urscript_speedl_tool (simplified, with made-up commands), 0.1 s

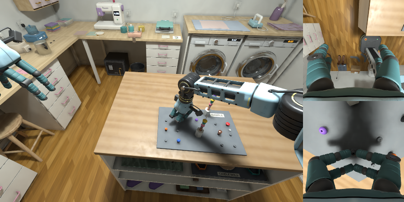R 146 537 401, 0 100 0, -76 0 -65, 7, tips 19 -11 109, 19 12 108, -19 6 108, -19 -7 108. L -350 240 273, 0 100 0, 100 0 -9, 112, tips 19 66 131, 19 -66 131, -19 -66 131, -19 66 131. Base. Camera 562, 0 72 69, 100 0 0

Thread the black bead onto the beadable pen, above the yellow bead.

right: speedl(in_tool([0.065, 0.000, -0.173, 0.01, 0.00, -0.04]), a=5)
right: rq_move(255)
right: set_thumb([0.000, 0.000, 0.000])
right: set_index([0.000, 0.000, 0.000])
right: set_middle([0.000, 0.000, 0.000])
right: set_ring([0.000, 0.000, 0.000])
left: speedl(in_tool([0.000, 0.000, 0.000, 0.00, 0.00, 0.00]), a=5)
left: rq_move(0)
left: set_thumb([0.000, 0.000, 0.000])
left: set_index([0.000, 0.000, 0.000])
left: set_middle([0.000, 0.000, 0.000])
left: set_ring([0.000, 0.000, 0.000])
set_base([0.000, 0.000, 0.00])
